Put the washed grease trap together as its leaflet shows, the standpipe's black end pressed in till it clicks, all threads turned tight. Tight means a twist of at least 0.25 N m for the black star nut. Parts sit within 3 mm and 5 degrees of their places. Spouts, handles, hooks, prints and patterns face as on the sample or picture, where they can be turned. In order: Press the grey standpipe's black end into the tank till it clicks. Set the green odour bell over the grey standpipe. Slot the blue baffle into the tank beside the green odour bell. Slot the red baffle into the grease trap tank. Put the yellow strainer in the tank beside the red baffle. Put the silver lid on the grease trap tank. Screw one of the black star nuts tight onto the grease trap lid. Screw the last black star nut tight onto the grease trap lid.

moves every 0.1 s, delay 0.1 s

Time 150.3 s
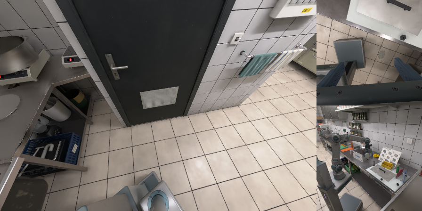C555 R465591079500600500420500439110e492518163 E643554

R500501499 B564496434
R500501499 B566495432
B565495433
B563495438
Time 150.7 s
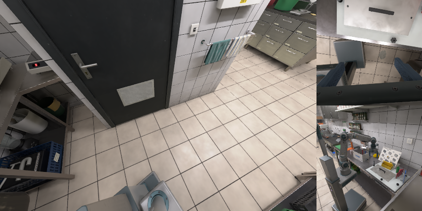C555 R464591079500600501420500440110e491518164 E643554

B559496443
B552496451
B543497460
B532498471
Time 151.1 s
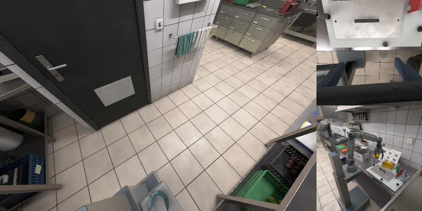C554 R464592079500600501420500439110e492518164 E643554

R500499501 B521498483
B509498493
hold
hold
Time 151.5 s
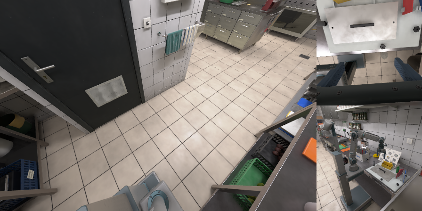C554 R465591079500600501420500439110e493518161 E643554

hold
R501501499
hold
hold
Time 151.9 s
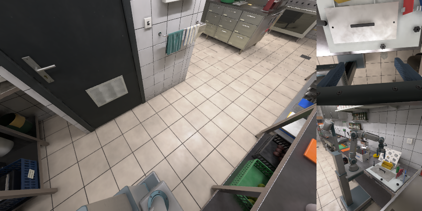C555 R465591079500600501420500440110e493518161 E643554

hold
B500500500
E491500
E474500
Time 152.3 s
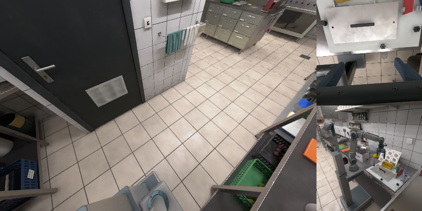C555 R465591079500600501420500439110e493518161 E643554

E450500
E424500
E399500
E376500
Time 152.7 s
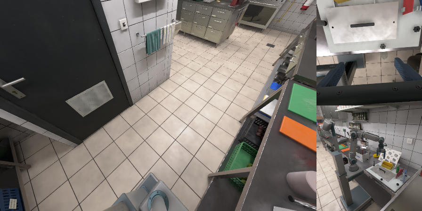C555 R500591075500600501436500423110e509518161 E630554

E356500
E341500
E329500
E322500
